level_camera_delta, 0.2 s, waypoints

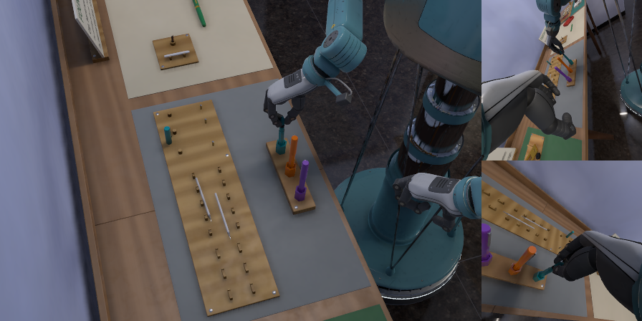R 94 973 789, 0 100 -1, -100 0 1, 1, tips 15 38 124, 22 56 125, 4 52 124. L 322 891 507, 0 100 0, 78 0 -62, 29, tips 16 -17 107, 16 -77 108, 6 -44 75. Base. Camera 1097, 0 82 57, 100 0 0

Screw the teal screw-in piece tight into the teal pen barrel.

R502500499501520500499t503509497i499492497m500499499 L500500500500500500501t500501500i500500500m500500499 B500500500
